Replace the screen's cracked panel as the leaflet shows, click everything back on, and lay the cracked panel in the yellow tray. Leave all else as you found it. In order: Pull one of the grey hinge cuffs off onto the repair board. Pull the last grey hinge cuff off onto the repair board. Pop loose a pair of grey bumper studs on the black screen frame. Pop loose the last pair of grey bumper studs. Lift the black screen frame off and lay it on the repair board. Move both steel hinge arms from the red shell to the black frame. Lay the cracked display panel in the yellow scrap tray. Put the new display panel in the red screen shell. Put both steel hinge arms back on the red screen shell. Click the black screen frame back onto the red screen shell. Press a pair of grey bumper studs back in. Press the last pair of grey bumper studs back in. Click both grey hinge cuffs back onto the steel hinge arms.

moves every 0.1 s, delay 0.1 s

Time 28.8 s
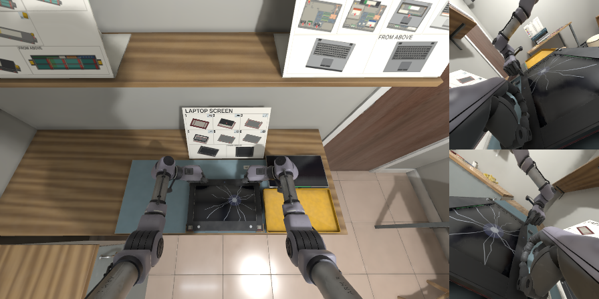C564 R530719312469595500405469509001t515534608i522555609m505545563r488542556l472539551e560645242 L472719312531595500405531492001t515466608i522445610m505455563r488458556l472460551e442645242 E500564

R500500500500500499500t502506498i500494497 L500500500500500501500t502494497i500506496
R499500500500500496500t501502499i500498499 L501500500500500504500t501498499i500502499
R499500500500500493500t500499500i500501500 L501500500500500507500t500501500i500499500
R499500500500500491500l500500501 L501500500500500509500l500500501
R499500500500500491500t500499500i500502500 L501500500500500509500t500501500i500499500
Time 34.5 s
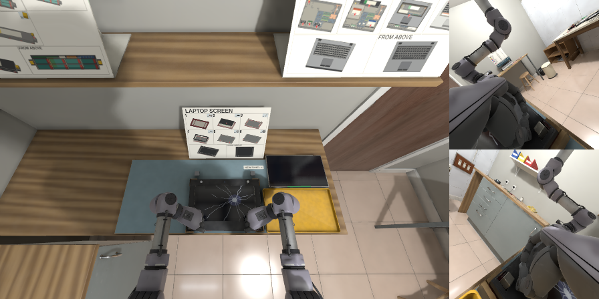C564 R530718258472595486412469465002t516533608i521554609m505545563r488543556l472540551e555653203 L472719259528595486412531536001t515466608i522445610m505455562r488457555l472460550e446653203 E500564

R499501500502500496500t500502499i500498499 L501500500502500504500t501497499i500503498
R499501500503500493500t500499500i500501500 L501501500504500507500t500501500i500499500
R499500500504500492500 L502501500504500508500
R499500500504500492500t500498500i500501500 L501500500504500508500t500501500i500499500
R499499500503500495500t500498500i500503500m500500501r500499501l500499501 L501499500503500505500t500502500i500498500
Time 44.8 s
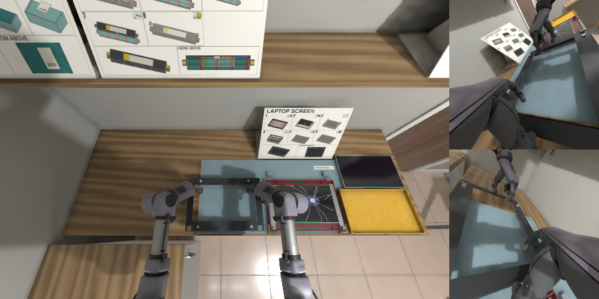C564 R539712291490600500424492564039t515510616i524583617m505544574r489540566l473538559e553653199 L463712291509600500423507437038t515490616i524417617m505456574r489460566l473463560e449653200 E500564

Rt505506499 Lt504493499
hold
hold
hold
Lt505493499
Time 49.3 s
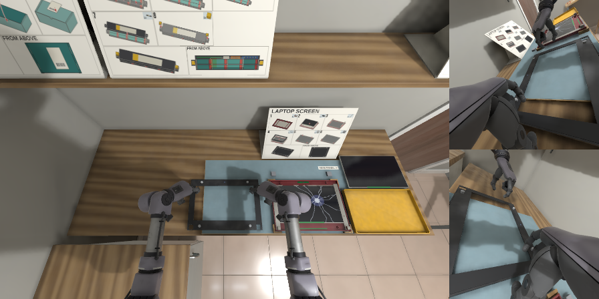C564 R543715292489599500424492565039t515510616i524583617m505544574r489540566l473538559e558653201 L459715292510599500423508436038t516490616i524417617m505456574r489460566l473463560e444653201 E500564

R499488490501495500500t500508493i500492493 L501488490500505501500t500492493i500508493
R498491479501490499500t500510495i499491495 L502491479501510501500t499490495i499509495
R497496469501486498500t500510498i499490498 L503496468501514501500t500489498i499510499
R496501462501484498500t500504499i500496499 L503501462501516502500t500496499i499505499
R496503460501483499500t501511497i499490496m500500498r500500498l500500498 L503503460501517502500t501491497i499512496m500500498r500500498l500500498
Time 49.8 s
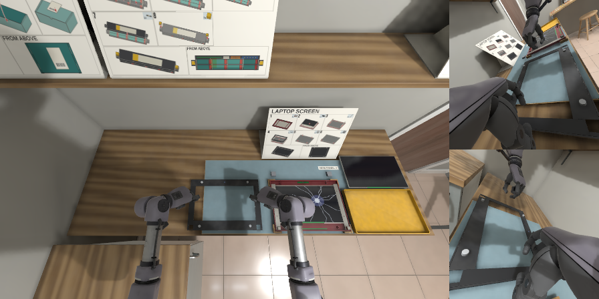C564 R542711282492600500415493552019t516523608i523570609m505544574r489540566l473538559e558652195 L459711283508600500414507449019t515477608i523430610m505456574r489460566l473463560e443652195 E500564

R497503459501482498500t500499500i500498500m500500501r500500501l500499500 L504504459501518501500t500501500i500502500m500500501r500501500l500500499
R496503461501482498500t500500501i500499502m500500501r500500501l500500501 L503504460501517501500t500500501m500500501l500500501
R495504463500484499500t499498501i500502502m500500501r500500501l500500501 L503504463500516502500t499501501m500500501r500500501l500500501
R497503470500490499500t500507498i499491497m500500498r500500498l500501499 L503503470500510501500t500494498i499508497m500500498r500499499l500500499
R499502479t499500500i500500499m500500499r500500499l500501500 L503502480500504500500t500499500i500500501m500500499r500499500l500499500
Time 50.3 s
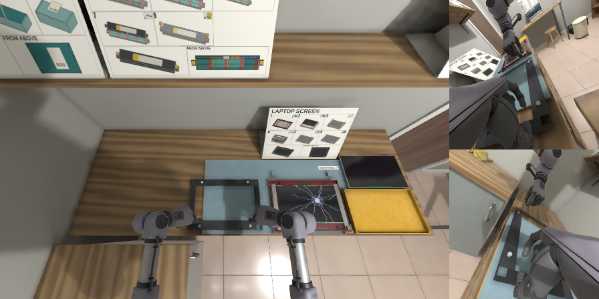C564 R540713262494600500403494524015t516526608i523566610m505544574r489540566l473537560e557650183 L461713262505600500403505477015t515475608i523434609m505456574r489460566l473463559e444650183 E500564

R499501489t500499501i500502501m500500501r500500501l500500501 L500501489i500498501l500500501
Rm500500501r500500501l500500501 Lm500500501r500500501l500500501
hold
hold
B500499500
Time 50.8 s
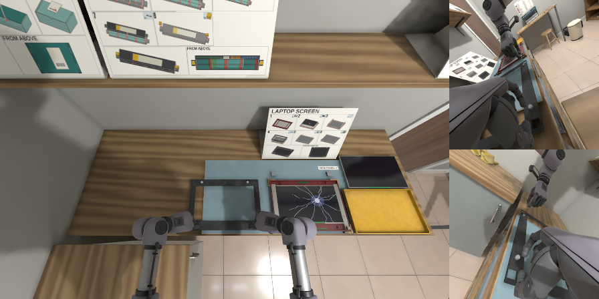C564 R540713258495600500403495523014t515526609i523566610m505544574r489540566l473538560e557648178 L461713258505600500403505478014t515474608i523434610m505456574r489460566l473462560e444648179 E500564

B500495500
B500486500
L502500500 B500476500
B500465500
B500457500
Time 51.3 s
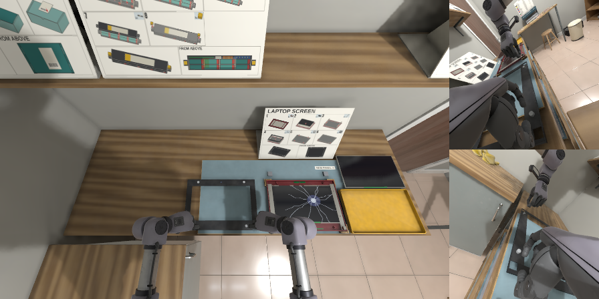C564 R540713258495600500403495523014t515526609i523566610m505544574r489540566l473538560e555648178 L461713258505600500403505478014t515474608i523434610m505456574r489460566l473462560e442648179 E500564

B500448500
B500442499
B500437499
B500432500
B500429500
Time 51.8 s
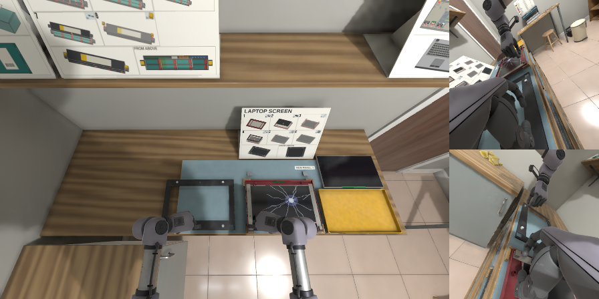C564 R540713258495600500403495523014t515526609i523566610m505544574r489540566l473538560e553648178 L461713258505600500403505478014t515474608i523434610m505456574r489460566l473462560e440648179 E500564

B500429500
B500430499
B500432500
B500433500
B500440500
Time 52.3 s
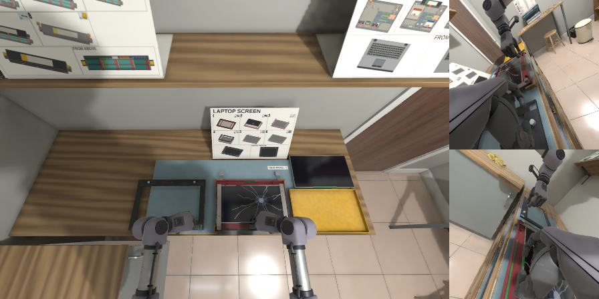C564 R540713258495600500403495523014t515526609i523566610m505544574r489540566l473538560e553648178 L461713258505600500403505478014t515474608i523434610m505456574r489460566l473462560e440648179 E500564

B500445499
B500452499
B500461500
B500471500
B499480500
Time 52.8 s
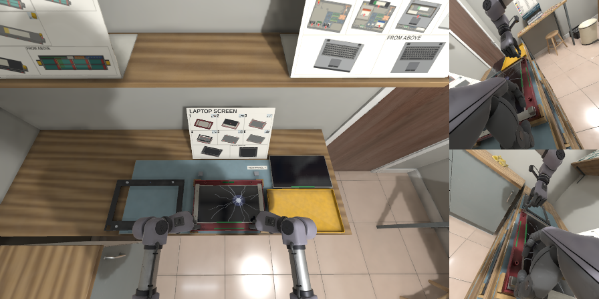C564 R540713258495600500403495523014t515526609i523566610m505544574r489540566l473538560e555648178 L461713258505600500403505478014t515474608i523434610m505456574r489460566l473462560e442648179 E500564

B499490500
hold
hold
hold
hold
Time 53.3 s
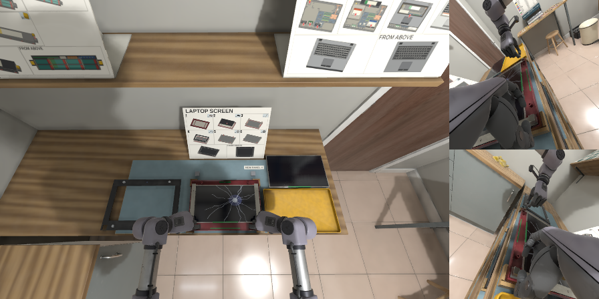C564 R540713258495600500403495523014t515526609i523566610m505544574r489540566l473538560e557648178 L461713258505600500403505478014t515474608i523434610m505456574r489460566l473462560e444648179 E500564

hold
hold
R501510500 L502509500
R502518500 L503518500500499500500
R502518501 L503518500
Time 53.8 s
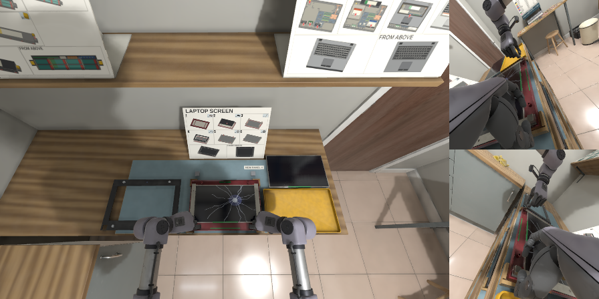C564 R540716258495600500403495523014t515526609i523566610m505544574r489540566l473538560e557648178 L462716258505600500403505478014t515474608i523434610m505456574r489460566l473462560e444648179 E500564

R501512500 L501512500
R500506500 L500505500
hold
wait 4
L499500500
hold
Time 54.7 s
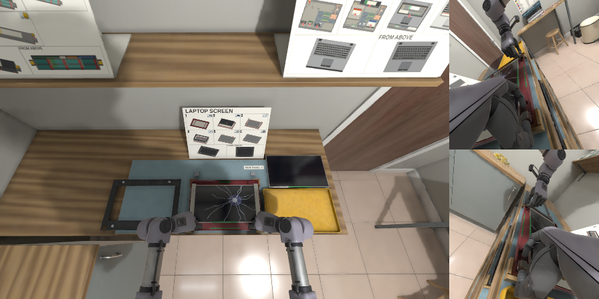C564 R541720258495600500403495523014t515526609i523566610m505544574r489540566l473538560e557649180 L462720258505600500403505477014t515474608i523434610m505456574r489460566l473462560e445649180 E500564

hold
hold
Rt500503500i500498500 Lt500498500i500502500
Rt500506500i499495500 Lt500494500i500505500
Lt500495500
Ri499495500 Li500505500
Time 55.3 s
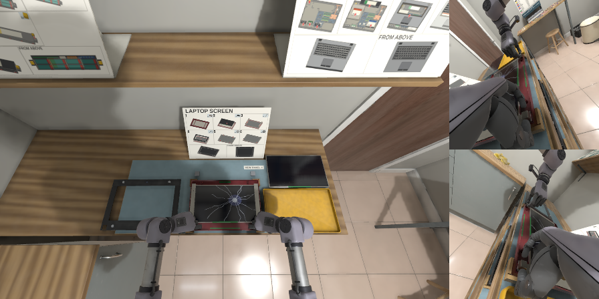C564 R541720258495600500403495523010t515529609i522564610m505544574r489540566l473538560e557649180 L462720258505600500403505477011t515472608i522436610m505456574r489460566l473462560e445649180 E500564

Ri499495500 Li500505500
Rt500501500i499495500 Lt500499500i500505500
Rt500503500i500495500 Lt500498500i500505500
Rt501504497i500495497l500500499 Lt500501500i500501500
Rt502514492i499487490m500500497r500500497l500500498 Lt501491496i499509494m500500499r500500499l500500499
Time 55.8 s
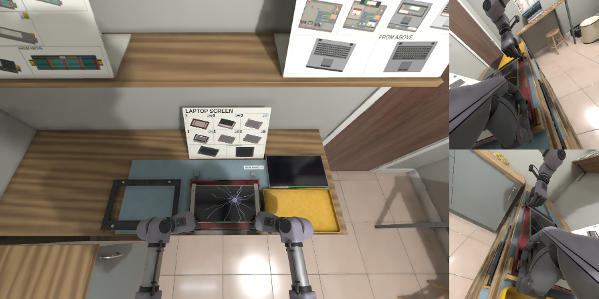C564 R541720258495600500403495523004t515532609i522557610m505544574r489540566l473538560e557649180 L462720258505600500403505477004t515468609i522443610m505456574r489460566l473462560e445649180 E500564

Rt504523486i499480483l500500497 Lt503480490i499517487m500500497r500500497l500500497
Rt504525485i498478483m500500497r500500497 Lt504474484i498522482
R500499500t504527484i498476482m500500497r500500497l500500498 L500499500m500500497r500500497l500500497
R500497500m500500497l500500498 L500498500t505473484i498524481m500500497r500500497l500500498
R500495500502500500500t505526484i498476481m500500497r500500497l500500498 L500495499502500500500m500500497l500500498
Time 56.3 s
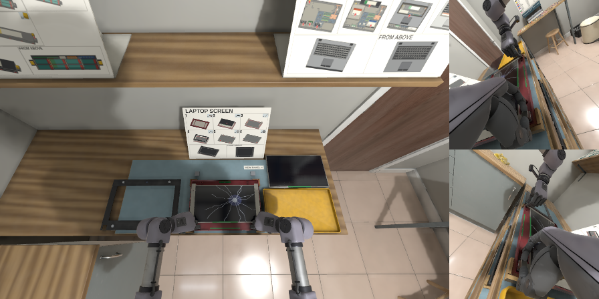C564 R541720258495600500403495523002t515533608i522556610m505544570r489540562l473538557e557649180 L462720258505600500403505477002t515467608i522444609m505456571r489460563l473462557e445649180 E500564

R500492500505500500500i498476480m500500497r500500497l500500498 L500492499505500500500m500500497r500500497l500500498
R500488499506500500500 L500489499506500500500
R500486499506500500500t506526483m500500497r500501498l500501498 L500486500506500500500m500500497r500499497l500499498
R500485500 L500485500
R500488499 L500487500i498525479m500500497r500499498l500499498
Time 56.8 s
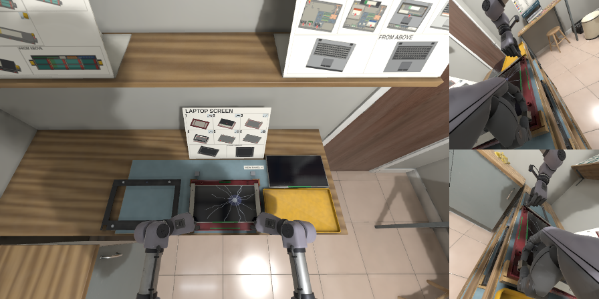C564 R541715258495600508403493523001t514534608i522556610m505544566r488540558l473538554e558647175 L462715258505600508403507478001t514466609i522444610m505456567r488459559l473462554e445647176 E500564

R500492501m500501498r500501498l500501498 L500492501
L500497500m500499498r500499498l500499499
R500500500
hold
B500501500
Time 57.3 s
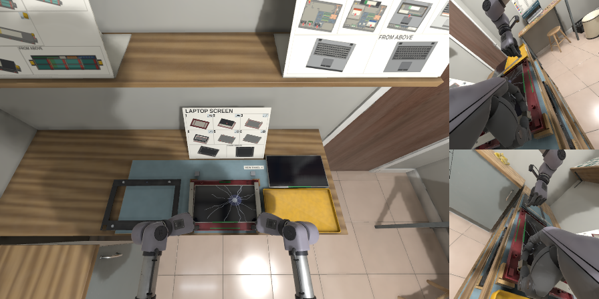C564 R541712258495600509403493523001t513534608i522556610m505545563r488542556l472540551e558647174 L462711258505599509403507478002t515466609i522444610m505455563r488458556l472460551e445647175 E500564

B500505500
B500514500
B500524500
B501534500
B501543500
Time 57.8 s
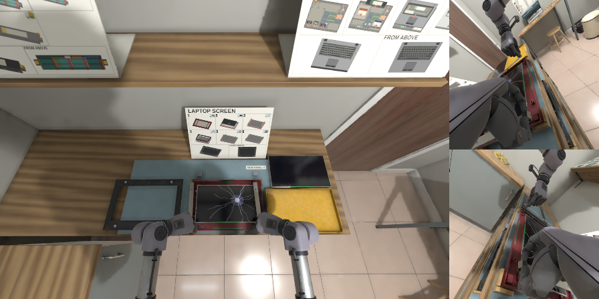C564 R541712258495600509403493523001t513535608i522556610m505545563r488542556l472540551e558647174 L462712258505599509403507478002t515466609i522444610m505455563r488457555l472460551e445647175 E500564

B501552500
B500558501
B501564501
B501567501
B501569500
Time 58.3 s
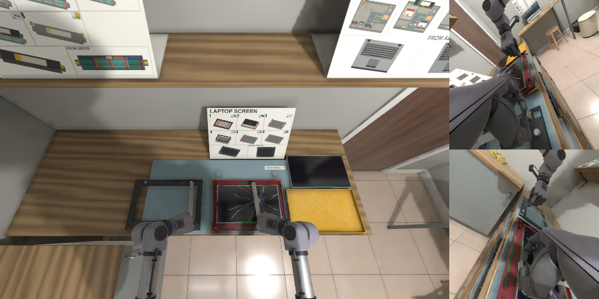C564 R541712258495600508403493523001t513535608i522556610m505545563r488542556l472540551e558647174 L462712258505599509403507478002t515466609i522444610m505455563r488457555l472460551e445647175 E500564

Rt508525484i498476479r500501500l500501500 B501571500
B501570500
B501568501
B501565501
B501560500
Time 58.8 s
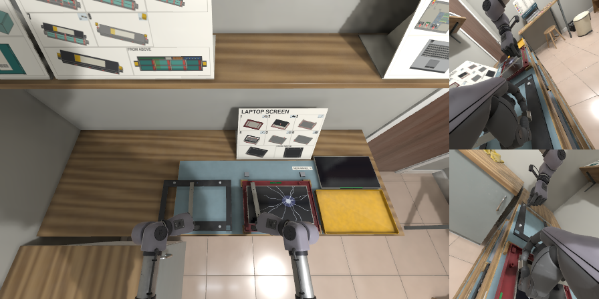C564 R541712258495599509403493523000t513535608i522556610m505545563r488543556l472541551e558647174 L462712258505599509403507478002t515466609i522444610m505455563r488457555l472460551e445647175 E500564

B501554500
B500547500
B500539500
Rt509525485 B500530500
B501520500
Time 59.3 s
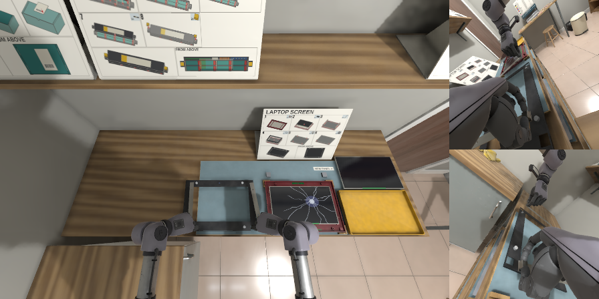C564 R540712258495599508403493523000t512535608i522555609m505545563r488543556l472541551e558647174 L462712258505599509403507478002t515466609i522444610m505455563r488457555l472460551e445647175 E500564

B500510500
hold
hold
hold
hold
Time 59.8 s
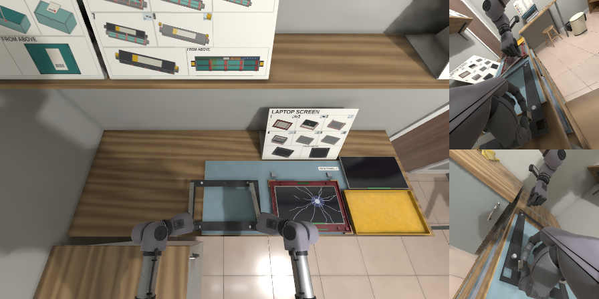C564 R541712258495600508403493523000t513535607i522555609m505545563r488543556l472541551e558647174 L462712258505599509403507478002t515466609i522444610m505455563r488457555l472460551e445647175 E500564

hold
hold
R497510504501500500500 L501510505499500500500
R494520508502500500500 L502520510498500500500
R493523510502500500500 L503524512
